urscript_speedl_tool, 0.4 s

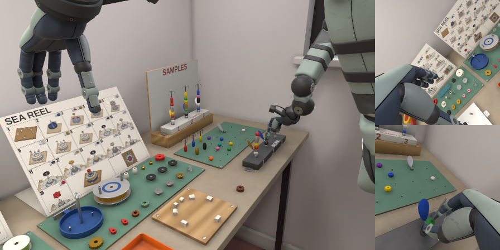R 296 443 1008, -42 90 5, 9 -1 100, 4, tips 13 27 105, 13 51 106, 5 37 56, -8 35 51. L -152 96 348, 1 100 -1, 81 -1 -59, 81, tips 13 10 103, 18 -89 104, 3 -89 105, -11 -90 102. Base. Camera 1294, -1 36 93, 100 3 0

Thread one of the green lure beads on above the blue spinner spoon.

speedl(in_tool([0.001, 0.000, 0.004, 0.00, 0.00, 0.00]), a=5) # right
rq_move(236) # right
set_thumb([0.000, -0.014, 0.003]) # right
set_index([-0.001, 0.015, 0.003]) # right
set_middle([0.000, 0.000, 0.000]) # right
set_ring([0.000, 0.000, 0.000]) # right
speedl(in_tool([0.000, 0.000, 0.000, 0.00, 0.00, 0.00]), a=5) # left
rq_move(0) # left
set_thumb([0.000, 0.000, 0.000]) # left
set_index([0.000, 0.000, 0.000]) # left
set_middle([0.000, 0.000, 0.000]) # left
set_ring([0.000, 0.000, 0.000]) # left
set_base([0.000, 0.000, 0.000])
